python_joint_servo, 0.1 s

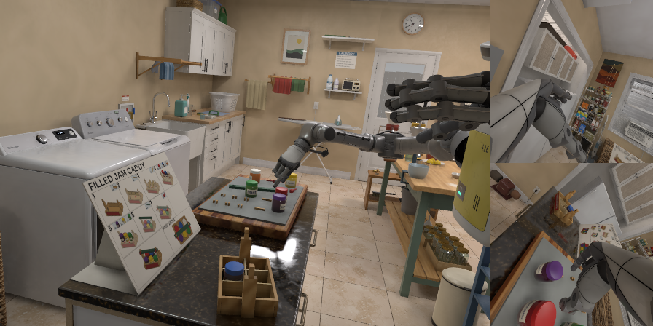R joints 31 71 -26 112 85 -56 -44, 639 -366 1084, 38 -10 -92, 29 96 1, 40, tips 12 12 134, 16 89 135, 7 47 80, -11 43 71. L joints -6 59 75 136 -110 78 -104, 390 469 1435, 86 -37 -34, -49 -78 -40, 104, tips 9 10 133, 25 -112 135, 6 -113 135, -11 -113 131. Torso joints 840. Base. Camera 498 975 1465, 20 -95 -23, -97 -23 9
right.servo_j([0.539, 1.247, -0.459, 1.952, 1.480, -0.974, -0.765])
right.gripper.move(0.040)
right.move_thumb(0.012, 0.012, 0.134)
right.move_index(0.016, 0.089, 0.135)
right.move_middle(0.007, 0.047, 0.080)
right.move_ring(-0.011, 0.043, 0.071)
left.servo_j([-0.110, 1.023, 1.314, 2.366, -1.915, 1.359, -1.813])
left.gripper.move(0.104)
left.move_thumb(0.009, 0.010, 0.133)
left.move_index(0.025, -0.112, 0.135)
left.move_middle(0.006, -0.113, 0.135)
left.move_ring(-0.011, -0.113, 0.131)
torso.move(0.840)
base.move(0.000, 0.000, 0.000)

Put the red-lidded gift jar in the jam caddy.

right.servo_j([0.511, 1.285, -0.434, 1.880, 1.548, -0.987, -0.804])
right.move_index(0.016, 0.090, 0.135)
left.servo_j([-0.110, 1.024, 1.313, 2.366, -1.916, 1.359, -1.812])
